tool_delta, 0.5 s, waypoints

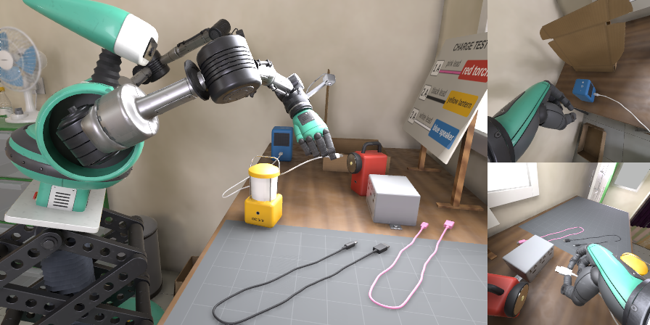R 215 233 784, 45 89 -3, -3 -2 -100, 5, tips 17 33 107, 19 59 108, 7 46 62, -10 44 56, -22 42 51. L 18 104 1155, -2 99 -10, -86 -7 -51, 0, tips 15 -37 125, 16 -57 126, 6 -44 74, -10 -40 66, -21 -39 59. Base. Camera 351, 0 29 96, 100 1 0

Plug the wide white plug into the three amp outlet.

R474565511483496526495t504524484i505477482m500500500r500500500l500500500 L500500499500500500500t500500500i500500500m500500500r500500500l500500500 B500500500
